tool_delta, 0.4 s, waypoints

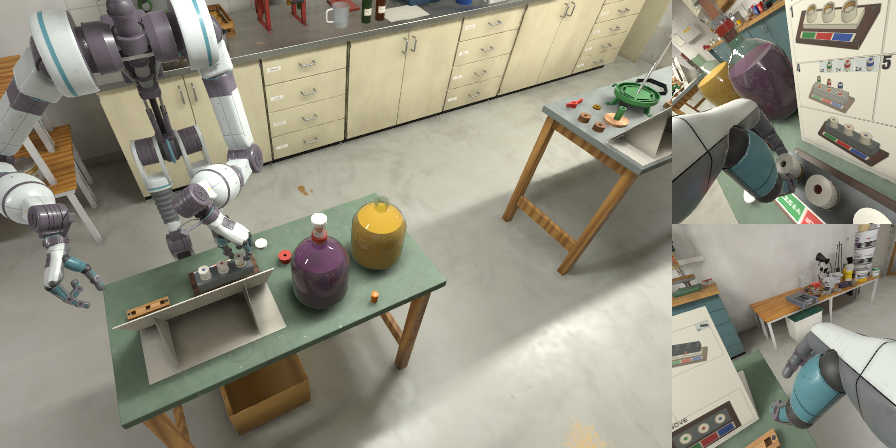R -699 1022 656, 63 75 -20, -30 0 -95, 24, tips 21 27 153, 22 89 155, 8 54 93. L -311 1085 852, 0 100 1, -99 0 12, 15, tips 22 -32 153, 23 -81 155, 9 -54 89. Base. Camera 1185, 1 74 68, 100 -1 0

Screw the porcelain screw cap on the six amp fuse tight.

R500500500500500500501t500499500i500500500m500500500 L501499500501501567485t501483496i502516496m500500493 B500500500
